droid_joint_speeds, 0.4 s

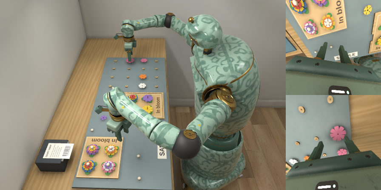R joints 112 63 -89 96 -126 116 -4, 556 -377 68, -2 0 -100, -3 -100 0, 68. L joints 137 58 -108 102 146 -115 51, 532 319 140, -3 -1 -100, -48 -88 3, 39. Torso joints 149. Base. Camera 407 907 924, 4 -73 -68, -100 -4 -2

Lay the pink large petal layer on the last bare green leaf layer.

[-0.05, 0.02, -0.02, -0.12, 0.00, -0.09, -0.15, 0.38, 0.00, 0.00, 0.00, 0.00, 0.00, 0.00, 0.00, 0.65, 0.000, 0.000, 0.000, 0.000]
